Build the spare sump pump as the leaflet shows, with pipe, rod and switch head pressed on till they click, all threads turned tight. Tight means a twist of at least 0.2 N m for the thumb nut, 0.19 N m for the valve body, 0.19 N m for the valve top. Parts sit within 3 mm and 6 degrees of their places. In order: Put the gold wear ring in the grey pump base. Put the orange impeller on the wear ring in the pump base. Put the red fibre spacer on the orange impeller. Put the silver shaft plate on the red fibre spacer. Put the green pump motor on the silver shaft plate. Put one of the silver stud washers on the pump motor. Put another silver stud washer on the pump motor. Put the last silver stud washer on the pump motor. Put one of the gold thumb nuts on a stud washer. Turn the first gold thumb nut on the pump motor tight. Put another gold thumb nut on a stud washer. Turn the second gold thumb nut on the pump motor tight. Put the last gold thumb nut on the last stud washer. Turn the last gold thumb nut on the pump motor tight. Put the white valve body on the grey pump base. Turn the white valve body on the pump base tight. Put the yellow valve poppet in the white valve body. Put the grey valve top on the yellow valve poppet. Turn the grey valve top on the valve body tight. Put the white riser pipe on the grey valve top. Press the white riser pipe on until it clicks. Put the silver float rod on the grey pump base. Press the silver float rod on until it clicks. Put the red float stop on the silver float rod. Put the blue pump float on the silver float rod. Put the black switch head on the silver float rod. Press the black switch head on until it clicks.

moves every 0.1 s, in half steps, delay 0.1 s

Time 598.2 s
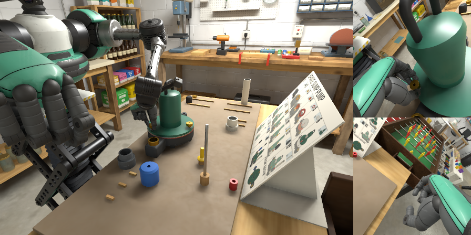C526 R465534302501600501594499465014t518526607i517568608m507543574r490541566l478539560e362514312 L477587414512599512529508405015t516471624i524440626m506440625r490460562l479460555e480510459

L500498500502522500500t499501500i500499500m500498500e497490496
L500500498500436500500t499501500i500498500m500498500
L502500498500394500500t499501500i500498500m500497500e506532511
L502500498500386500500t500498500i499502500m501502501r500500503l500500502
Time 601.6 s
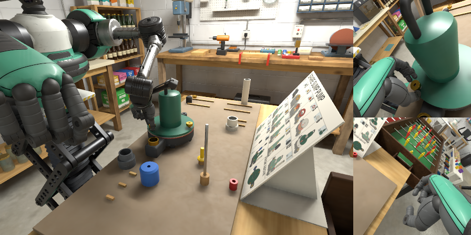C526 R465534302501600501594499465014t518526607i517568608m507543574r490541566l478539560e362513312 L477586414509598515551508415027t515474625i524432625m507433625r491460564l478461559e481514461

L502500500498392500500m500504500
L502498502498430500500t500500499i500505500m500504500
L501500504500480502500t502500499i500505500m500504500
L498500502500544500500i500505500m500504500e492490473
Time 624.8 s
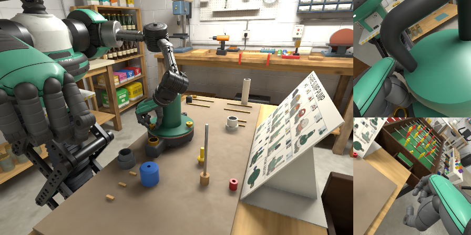C526 R465533302501600500594499465014t518526607i517568608m507543574r490541566l478539560e362513312 L478587414501599517585508449020t515475624i524440626m507440626r490460566l479461559e482516466

L496498501500612500500i500505500m500499500
L498498502502616498500t500498500i500501500m500500499e487470466
L501500504502616498500t500499500m500499500
L500498502502602500500t500501500i499500499e495466491
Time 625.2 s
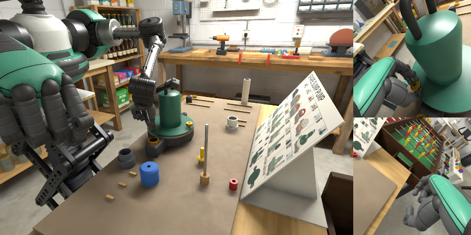C526 R465533302501600501594499465014t518526607i517568608m507543574r490541566l478539560e362513312 L477587414514598511518508402020t516475625i524440626m506440625r490460566l479461559e480510459

L500498500500522500500t500502500i499499499m500499500
L502500498500434500500t500503500i500498499m500498500
L504502497500392500500t500504500i500498500m500497500e505532509
L504500497500386500500t500495500i500504500m500504500
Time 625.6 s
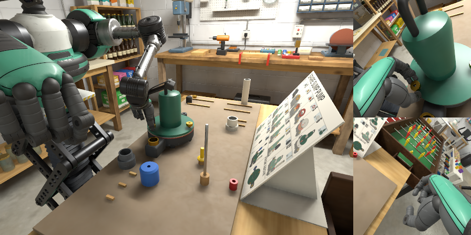C526 R465534302501600501594499465014t518526607i517568608m507543574r490541566l478539560e362513312 L477587414511598514542508410025t515478625i524438626m507438626r490460566l479461559e480513459

L502498498498386500500t500492500i500506500m500506500e514520542
L502498502498392500500i500502500
L502498502500430500500t500497499i499503499m500503498
L500500500500480502500t502487497i498507498m499508496r500500498l500499499
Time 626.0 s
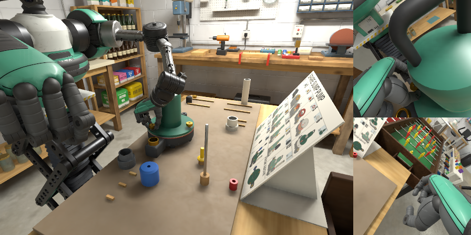C526 R465533302501600501594499465014t518526607i517568608m507543574r490541566l478539560e362513312 L478587414499598518591508460018t514474625i524441626m507440627r490460566l479461559e483517468

L498500498498542500500t503477492i498512495m499512493r500500497l501500497e494492475
L496500501498592500500t504470489i498514494m499516492
L496498501500614500500t502474491i498512495m499513493r500500497l501499497e483474452
L496498501502618500500t501480493i498510496m499511495l500499499
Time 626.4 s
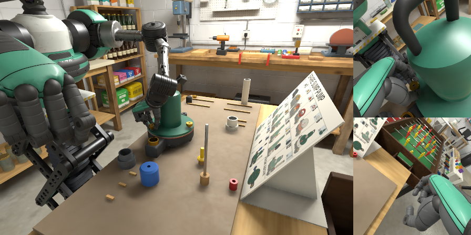C526 R465534302501600501594499465014t518526607i517568608m507543574r490541566l478539560e362513312 L478587414507599515558508419015t517472624i525442625m507441625r490460563l479461556e481514461

L496498503502618498500t499493498i499503499m499504498r500500501e490464477
L496498503502602500500t499501500i499500500m500499500l500501501
L498498498502522500500t499501500i499499500
L499498496500436500500t499502500i499498500m500498500l500501501e500520502
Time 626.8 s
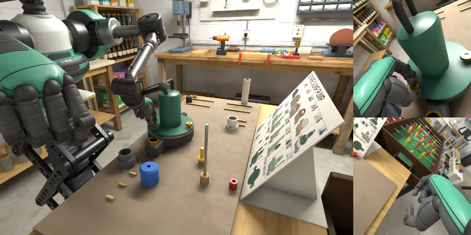C526 R465533302501600501594499465014t518526607i517568608m507543574r490541566l478539560e362514312 L478587414515598509505508400019t517474624i524440626m507439626r490460564l479461557e480509459

L500500498498396500500t499502500i500498500m500498500
L502500498498388500500t498495500i500502500m499502499r500499502l500500503e510528525
L502500500500386502500t498494500i500502499m500502499
L504498499500392500500t499498500e518518550
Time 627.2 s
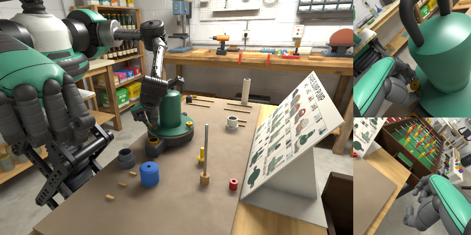C526 R465534302501600501594499465014t518526607i517568608m507543574r490541566l478539560e362513312 L477587414503598517576509436019t514474625i524439626m506439625r490460565l478461559e482516463

L502500502500432500500t502488497i498506498m500505498r500500499l501499499
L500498502498482500500t504478493i498511497m499510496r500500497l501500497
L498498502498542500500t505471489i497514495m499514493e494492475
L496500501500592500500r500500497l501500497
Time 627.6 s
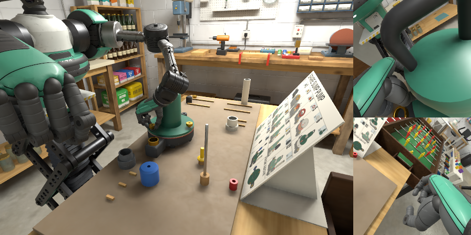C526 R466533302501600501594499465014t518526607i517568608m507543574r490541566l478539560e362513312 L478587414500599517586509449016t515472624i524442625m506440625r490460563l479461557e483516466

L496498501500614498500t504471489i497513495m499514494r500500497e485480452
L496498503500616498500l501499498e487466466
L499498504502616500500i498515494r500500497l500500498
L499498504502610500500
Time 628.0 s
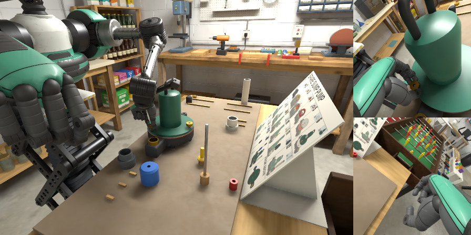C526 R465533302501600501594499465014t518526607i517568608m507543574r490541566l478539560e362513312 L478587414514599511518508402015t518471624i523441625m505441625r490460560l479460555e480511459

L498498502502570500500t500472489r500499497l500500498
hold
hold
Li496514495m500511495r500499498l500499499
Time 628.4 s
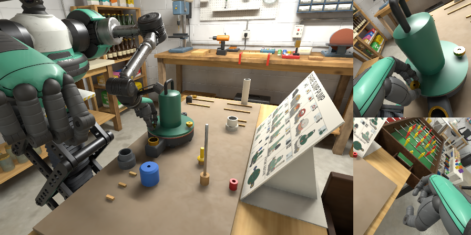C526 R465534302501600501594499465014t518526607i517568608m507543574r490541566l478539560e362513312 L478587414516598507488509401014t517471624i525441625m505442625r490459558l479460553e480508459

Lt500479493i497511496m500509496
Lt500493498i499504499m500503499r499500500
Lt500501500i501500500m500500499r500501501l500501501
Lt500501500i500499500m500499500
Lt500501500i500498500m500498500
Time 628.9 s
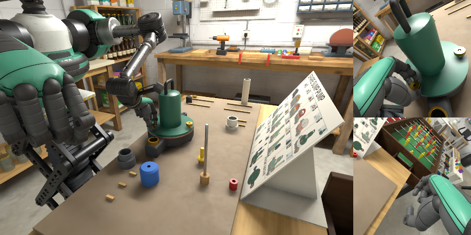C526 R465534302501600501594499465014t518526607i517568608m507543574r490541566l478539560e362513312 L478587415516598507488509401018t517473625i525439626m505440625r490459558l478460553e480508459

Lt500501500i500498500m500498500
Lt500504500i500494500m500494500r500500501l501500501
Lt499503500i499494500m501493500r500500504l501500502
Lt498501500r500501504l500499504
Lt498498500m501498500r500502503l500500504
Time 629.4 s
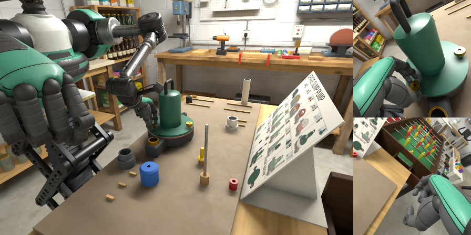C526 R465534302501600501594499465014t518526607i517568608m507543574r490541566l478539560e362513312 L477587414516598507488509401028t516476625i524433626m506433625r491460561l479460555e480508459

L500500500500494500500r500501503e500498498
L500500498498454500500l500500502e499510496
L500500498498410500500l500500502
L502500498500390500500r500500502e504530512
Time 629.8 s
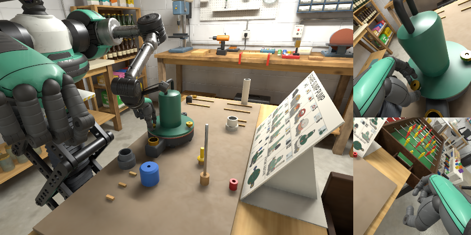C526 R465533302501600501594499465014t518526607i517568608m507543574r490541566l478539560e362513312 L477587414513598511522508403026t515474625i524432626m506433625r491461564l478460558e480511459

L504500499500386500500t500497500i500504500m500502500r500499502
L504498499498386500500t500499500i500506500m500505500
L502502500498394502500i500506500e518518552
L500500500500432502500i499507500m500505500
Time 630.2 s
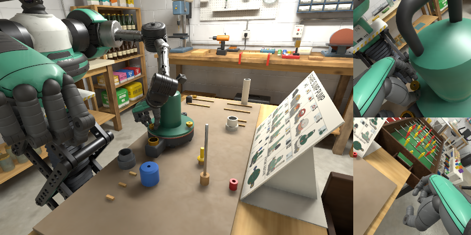C526 R465534302501600501594499465014t518526607i517568608m507543574r490541566l478539560e362513312 L477587414500599517587508451022t515474625i524437626m506437625r491460566l478460559e483516466

L500498502500480500500i499507500m500505500
L498498500498542500500i500507499m500505500
L496500501500592500500i500502499m500502500e485488452
L496500501500612498500t501487497i499507497m500504498r499500499
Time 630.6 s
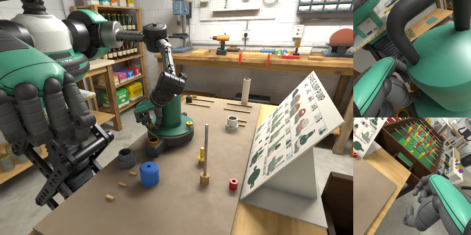C526 R465533302501600501594499465014t518526607i517568608m507543574r490541566l478539560e362514312 L477587414503599517574509433019t515475625i525441626m506441625r491460566l478460559e482516463

L500500502500618498500t501486497l500500499e487470466
L500500502502618500500t500496500i499503500m500501500r500500499
L500498502502602500500t500503500i500501500m500499500r501500501l500500501e494464489
L500498500500522500500t500504500i499500500m500498500l500500501
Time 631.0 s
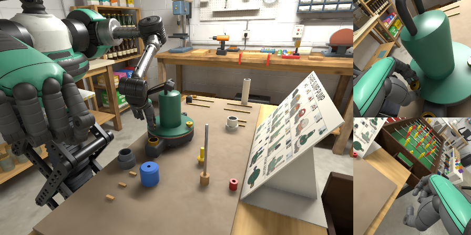C526 R465534302501600501594499465014t518526607i517568608m507543574r490541566l478539560e362513312 L477587414515599508501508400018t515473625i525439627m506441625r490460565l478460559e480509459

L502500498500434500500t499505500i500499499m500497500r500500501
L501502496500394500500t500504500i500498499m500497500e505536509
L502500498500386500500t500494500i499504499m500503500l501501500
L502498500500386500500t500492500i499503499m500505500e514520540
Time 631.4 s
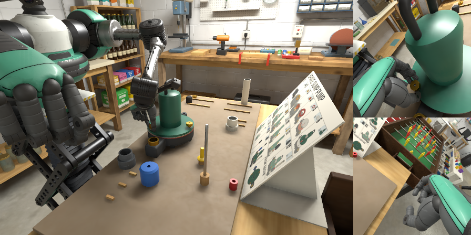C526 R465534302501600501594499465014t518526607i517568608m507543574r490541566l478539560e362514312 L477587414507598516561508421024t515477625i525438626m506438625r490460566l478461560e481515461

L502498502498394500500t500492500i499502500
L502500500498432500500t501497499i499503499m500501499
L502500502500480502500t503486496i499508498m499505497r500500499l500499499
L498500502500542500500t505476492i498513496m499510495r500500497l500500497e492488475
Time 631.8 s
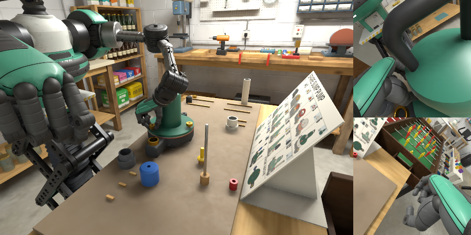C526 R465533302501600501594499465014t518526607i517568608m507543574r490541566l478539560e362514312 L478587414498598517591509460017t513473625i524440626m506440625r490460566l479461559e483518468

L496500503500592500500t506470488i497515494m499513493
L496500503500614500500t505470489i497515494m500512494r500500497l501500497e485480452
L496500503502616498500t503478493i498512496m500509496
L499498504502616498500t499493499i500505499m500503500r500500501l500500501e491464479
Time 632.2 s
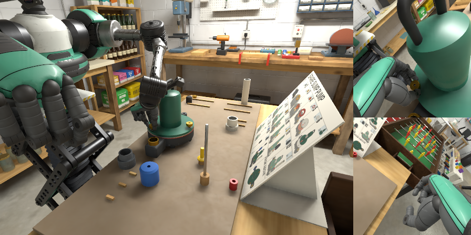C526 R465534302501600501594499465014t518526607i517568608m507543574r490541566l478539560e362514312 L477587414511598513538508408015t517471624i524440626m506442624r491460562l479461556e480513460

L501498504502600500500t498501500i499500500m499499501
L500498500500520500500t498502500i499499500m500498500
L500500498498432500500t499502500i499498500m500498500e502522502
L502502498500392502500t499502499i500498499m500497499
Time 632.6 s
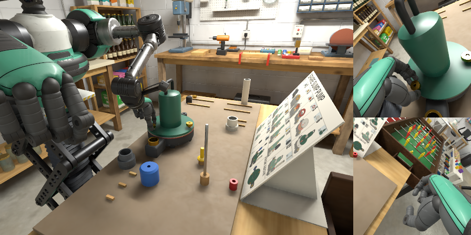C526 R465534302501600501594499465014t518526607i517568608m507543574r490541566l478539560e362513312 L477587414514598511522508403020t515474625i524438626m506440625r491460564l479461558e480511459

L504500497500386502500t500497500i500506499m500502500r500500502l500500502e510530525
L502498500500384500500t501497500i500507499m501500500
L502498500498390500500t500499500m501499500e518516552
L502500500498430500500t501489497i498504498m500503498r499499500
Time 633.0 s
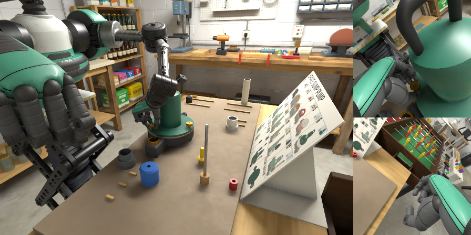C526 R465534302501600501594499465014t518526607i517568608m507543574r490541566l478539560e362514312 L477587414500598517587508451019t514474625i525441626m506439625r491460566l479461559e483517467

L500498500500480500500t503478493i497508496m499508496r500500497l501500498
L498500498500542500500t504470489i497512494m499513494
L496500499500592500500t504474491i498511495m500510495r500500497l501499497e485488452
L494498501500614500500t503473490i498513495m500511495r500500497l501500497
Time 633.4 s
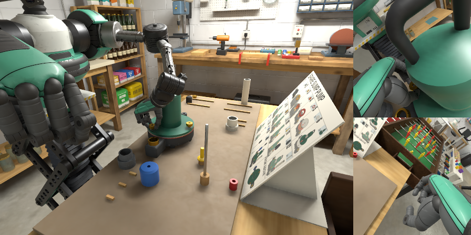C526 R466534302501600501594499465014t518526607i517568608m507543574r490541566l478539560e362513312 L478587414504599516574508433015t516471624i524441625m506440624r490460563l479461557e482516464

L494498503502618500500t501480494i498510497m500508497r500500498l500500498e487470466
L496498503502618500500t499493498i499504499m499503499r500500501l500500501
L498496502502602500500t498501500i499500500m499499500l500500502e494464489
L498498500502522500500t498502500i500499500m500499500
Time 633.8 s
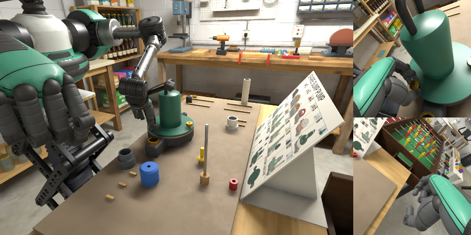C526 R465534302501600501594499465014t518526607i517568608m507543574r490541566l478539560e362513312 L478587414516598508502508400017t517472624i524439626m505440624r490460563l479461557e480510459

L498498498500436500500t499502500i500499500m500498500
L500500498500396502500t500502500i500498500m500497500e506534511
L504500499500388502500t499499500i499502499m501501501r500500503l500500502
L504500499500386500500t499499500i499501500m501503501e514522540
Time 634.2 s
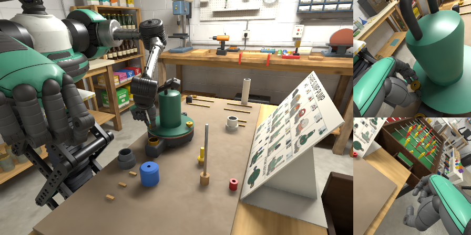C526 R465534302501600501594499465014t518526607i517568608m507543574r490541566l478539560e362513312 L477587414509598515552508415022t516474624i524437626m506437624r490460563l479461557e480514460

L504498501500392500500l500500502
L502498500498432500500m500505500
L500500502498482500500t501489498i499505498m500504498r500500499l500500499
L498500500500542500500t503478494i499510497m499509496r500500497l500500497e492490475
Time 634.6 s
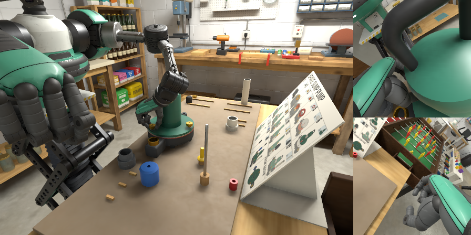C526 R465533302501600501594499465014t518526607i517568608m507543574r490541566l478539560e362514312 L478587414498599517591508460019t514474624i523439625m507440626r490460566l479461559e483518469

L498500500500590500500t504469489i498513495m499512493l501500497
L496500501500612500500t503478493i499508497m499508496r500500497e485478452
L496498503502618500500t502478493i498510496m500509496r500500497l501499498
L499498504502618498500t501476492i498513495m499510495l500500498e491464479
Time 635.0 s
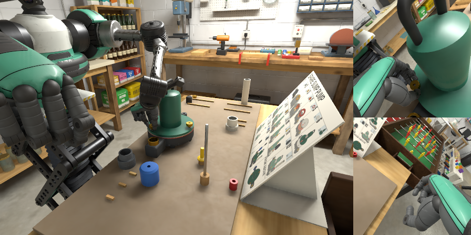C526 R465534302501600501594499465014t518526607i517568608m507543574r490541566l478539560e362514312 L477587414511599513539508408016t517471624i523439625m506441625r491460562l479461556e481514460

L499498504500608498500t500474490i498515494m499511494r500500497l500500498
L498498502502568500500i498514495r500500497l500500498
Ll500499498
Lm501510495r499499498l500499498
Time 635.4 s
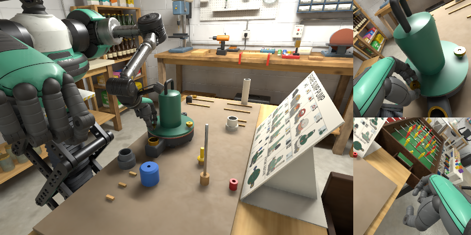C526 R465534302501600501594499465014t518526607i517568608m507543574r490541566l478539560e362513312 L478587414517598506487509401015t516471624i524439625m505442624r491460559l479460553e480509459

Lt500477492i498513495m501509496r499499498l500499498
Lt499483494i498511496m501506497
Lr500499499l500499499
Lt499491498i499505499m500504499
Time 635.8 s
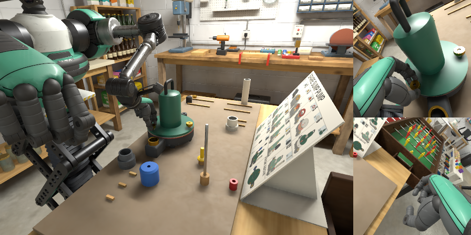C526 R465534302501600501594499465014t518526607i517568608m507543574r490541566l478539560e362513312 L478587414517598507488509401016t516471624i523439625m507441625r490459557l478459551e480509459

Lt500499500i501500500m500501500r500500501l500500501
Lt501500500i500499500m500499500
Lt500501500i500498500
Lt500501500i500498500m500498500
Lt500502500i500497500m500497500
Lt500503500m500496500
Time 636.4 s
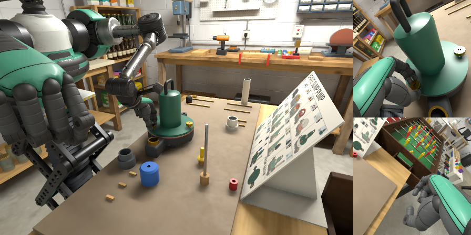C526 R465534302501600501594499465014t518526607i517568608m507543574r490541566l478539560e362513312 L477587414517598507488509401021t516473624i524436626m507438625r490459558l478459552e480509459

Lt500502500i500498500
Lt499500500m500497500r500501504l500500502
Li500499500l501502505
L500500500498476500500t499498500m500498500
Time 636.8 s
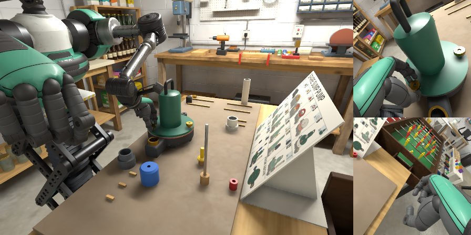C526 R465534302501600501594499465014t518526607i517568608m507543574r490541566l478539560e362513312 L477587414517598507488509401026t516475624i524434626m507434625r490460560l478459554e480509459

L502500500498430500500r500500502l500500503e502524500
L502500498500396500500r500500502l500500502
L502500498500386500500r500500502e506530515
L502500500498386500500i500506500m500505500r500500503l501501502
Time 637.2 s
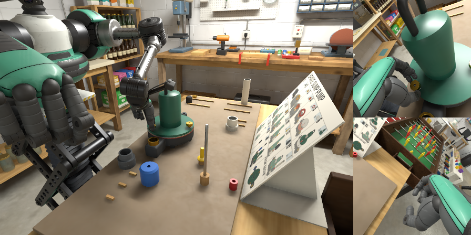C526 R465534302501600501594499465014t518526607i517568608m507543574r490541566l478539560e362514312 L477587414511598514543508410026t515474624i524433626m507433625r490460563l478460558e481515460

L502500500498386500500e516520550
L502500502498410502500i500506500m500505500
L502498502498454502500i500506500m500505500
L498500500500512500500i500506500m500505500
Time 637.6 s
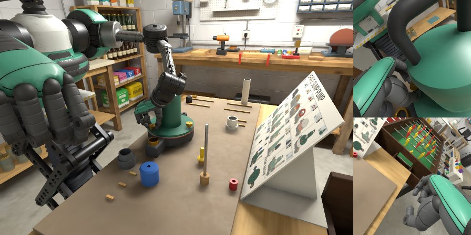C526 R465533302501600501594499465014t518526607i517568608m507543574r490541566l478539560e362513312 L478587414498598517591509460020t515474624i524439626m507438625r490460565l479461559e483518469

L496500501500570500500i500506500m499500500e488486461
L496500499500606500500t501489498i499505498m499504498l500500499
L498498500500616498500t501477494i498509496m499508496r500500498l500500498e486470458
L498498500500618498500t501470489i497513493m499513494r500500497l501500497
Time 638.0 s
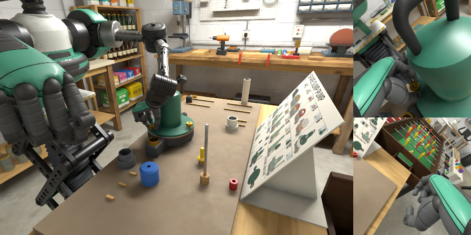C526 R465534302501600501594499465014t518526607i517568608m507543574r490541566l478539560e362513312 L478587414507599515558508419017t517473625i525442626m506440625r490460566l479461559e481514461

L496498503502618500500i497515493e494464485
L496498503502592500500t500472489i496517493m500514493r500500497l501499497
L496498501502546500500m500514494r500500497
Li496516494l500500498
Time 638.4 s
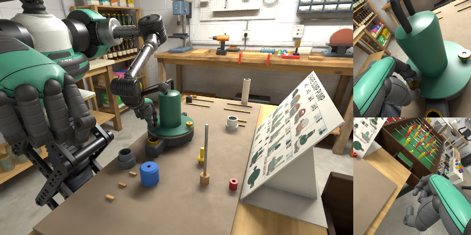C526 R465534302501600501594499465014t518526607i517568608m507543574r490541566l478539560e362513312 L478587414517598506490508401014t517471624i525442626m506440625r490460562l479461556e480509459

Lr500500497l500500498
hold
Lr500499497l500499498
Lt499486496i498509497m500507497r500500499l500500499
Lt500501500i499500500m500501500r500500501l500500501
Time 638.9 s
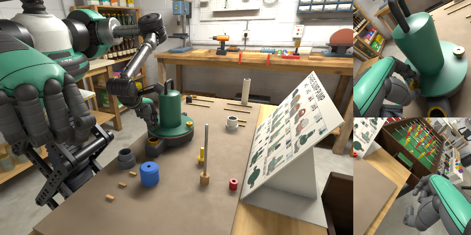C526 R466534302501600501594499465014t518526607i517568608m507543574r490541566l478539560e362513312 L478587414517598506488508401015t517471624i525442626m505440625r490460558l479460553e480509459

Li500499500m500499500
Lt500501500i500498500m500498500
L498498500t500501500i500498500m500498500r500500501
Lt500502500i500498500m500498500
Lt499504500i499492499m500495500r500500502l500500502
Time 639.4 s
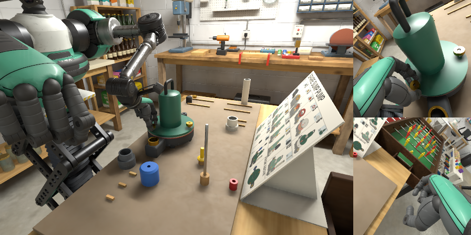C526 R465534302501600501594499465014t518526607i517568608m507543574r490541566l478539560e362513312 L478587414517598506488508401021t517474625i525438626m506437626r491460560l479460554e480509459

Lt498503500i499494499l501501503
Lt498500500r500500502
Lt499498500m501499500r500500502l501501503
L500500500500474500500r500500502l500500502
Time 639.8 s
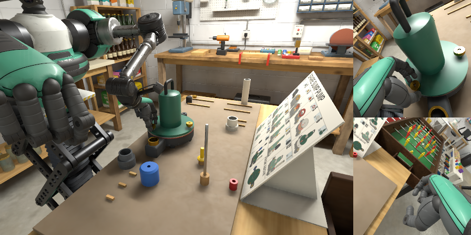C526 R465534302501600501594499465014t518526607i517568608m507543574r490541566l478539560e362513312 L478587414517598506488508401028t515475625i524432625m506433626r491460562l479461557e480509459

L500500498500428500500i500501500r500500502
L498500498500398500500r500500502l500500501e503530504
L500500498498388500500l500500501
L502500498498386500500t499497500i500505500m500506500r499499502e512524537
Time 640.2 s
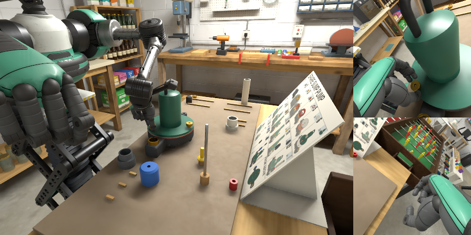C526 R465534302501600501594499465014t518526607i517568608m507543574r490541566l478539560e362513312 L477587414511598514542508410026t515474625i524433625m506433626r491461565l479461559e480513459

L504500501498386502500t500499500
L502498502500410502500t500499500i500505500m500506500
L500500502500454500500i500505500m500506500e508504529
L500500500498512500500i500505500m500506500
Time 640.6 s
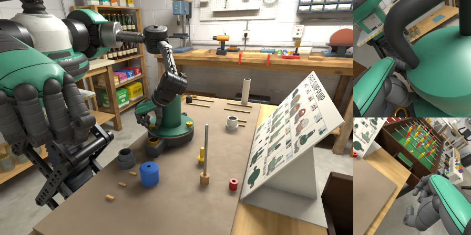C526 R465534302501600501594499465014t518526607i517568608m507543574r490541566l478539560e362513312 L477587414498598517592509461020t514475625i524439625m507440626r490460566l479461559e483518469

L498500500500570500500i500505500m500506500e488488463
L496500501500604498500t500496500i499501500m500502499
L498500502500616498500t501485497i498505498m499506497r500500498l500500499e486472458
L501500504502618500500t502475492i497511495m499509494r500500497l501500497
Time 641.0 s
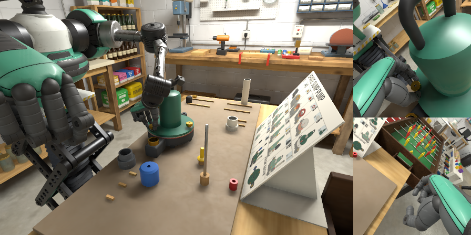C526 R465534302501600501594499465014t518526607i517568608m507543574r490541566l478539560e362513312 L477587414509599514549508413017t515474625i524440626m506443626r490460566l479461559e481514461

L501500504502618500500t502470489i497516494m499513493e493462483
L500498502502590500500r500500497l501499497
L500498500502542498500i497516494r500500497l501499497
L500498500500510500500t500476491i498515494m500511494
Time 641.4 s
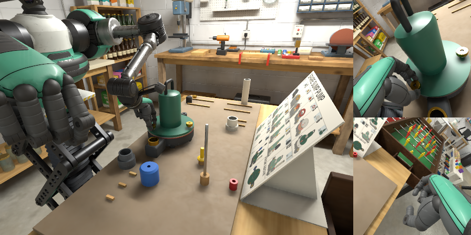C526 R465534302501600501594499465014t518526607i517568608m507543574r490541566l478539560e362513312 L477587414517598507488509401015t516471624i524440626m506443625r490460562l479460555e480509459

Lt499481494i498512495m500509496r500500497l500500498
Ll500500498
Lt500490497i498506498m499505498r500500499l500500499
Lt501500500i500500501m500501499r500500501l500500501
Lt501501500i500499500m500500499
